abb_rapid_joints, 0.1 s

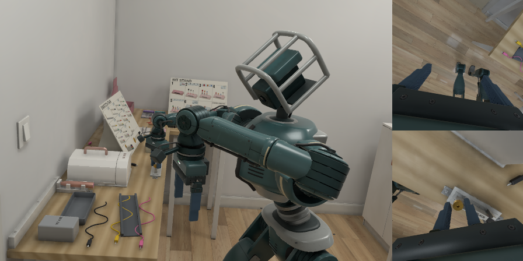R joints 114 108 -118 101 -98 86 148, 279 -573 53, 0 -1 -100, 46 -89 1, 29. L joints 126 53 -105 107 -66 97 -127, 410 239 278, 0 0 -100, 0 -100 0, 110. Torso joints 330. Base. Camera 700 1053 712, -33 -90 -28, -94 32 9
T_ROB_R: MoveAbsJ [113.6,107.8,-118.3,101.4,-98.4,85.8,148.3], vmax, fine, tool0;
T_ROB_R: g_MoveTo 28.6;
T_ROB_L: MoveAbsJ [125.5,52.9,-104.6,107.1,-65.8,97.5,-126.9], vmax, fine, tool0;
T_ROB_L: g_MoveTo 110.0;
Set_torso [330.0];
Set_base [0.0,0.0,0.0];

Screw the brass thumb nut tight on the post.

T_ROB_R: MoveAbsJ [113.3,107.7,-118.1,101.4,-98.3,85.6,145.8], vmax, fine, tool0;
T_ROB_R: g_MoveTo 34.6;
Set_base [-0.1,0.0,0.0];
